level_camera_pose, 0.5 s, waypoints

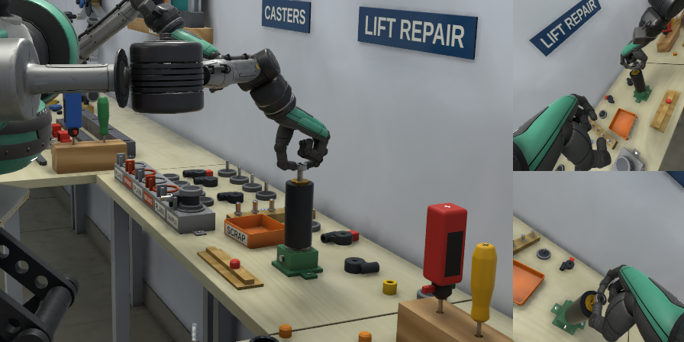R 86 351 1464, -2 100 8, 90 -2 43, 6, tips 18 33 106, 19 62 108, 6 45 63, -10 42 56, -22 41 51. L -106 243 1666, 4 99 -11, -100 5 8, 19, tips 17 -23 107, 17 -71 108, 6 -43 74, -9 -40 66, -21 -39 60. Camera 535, 0 23 97, 100 -2 0
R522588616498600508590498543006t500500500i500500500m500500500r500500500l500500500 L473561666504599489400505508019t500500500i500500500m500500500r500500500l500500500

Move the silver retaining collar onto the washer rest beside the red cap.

R521585616498600508590498543000t502518490i503480487m500499501r500500501 L473561666504599489400505508020
